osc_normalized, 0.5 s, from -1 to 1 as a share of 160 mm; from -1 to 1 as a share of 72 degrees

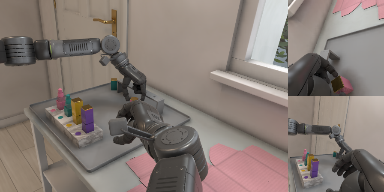R 431 -185 158, -9 71 -70, 66 57 50, 36, tips 15 21 124, 21 72 125, 4 72 125, -12 73 122, -28 75 109. L 692 65 52, 0 0 -100, -56 83 0, 22, tips 15 -21 124, 15 -73 126, 6 -44 74, -10 -40 66, -21 -39 60. Base. Camera 149 -551 472, 62 65 -44, 74 -68 5

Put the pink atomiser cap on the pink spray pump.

[0.000, 0.000, 0.000, 0.000, 0.000, 0.000, 0.24, 0.000, 0.000, 0.000, 0.000, 0.000, 0.000, 0.000, 0.000, 0.000, 0.000, 0.000, 0.000, 0.000, 0.000, 0.000, -0.002, 0.001, -0.010, 0.000, 0.000, 0.000, 0.68, 0.001, -0.026, 0.000, 0.000, 0.036, 0.004, 0.000, 0.000, 0.000, 0.000, 0.000, 0.000, 0.000, 0.000, 0.000, 0.000, 0.000, 0.000]
